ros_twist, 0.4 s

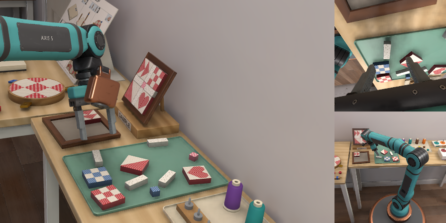R 344 333 80, 19 -37 -91, 88 47 0, 69. Camera 366 -694 635, 13 90 -43, 99 -10 9

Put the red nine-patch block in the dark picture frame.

twist: {linear: {x: 0.038, y: -0.229, z: -0.013}, angular: {x: -0.21, y: -0.12, z: 0.03}}
gripper: {position: 0.069}
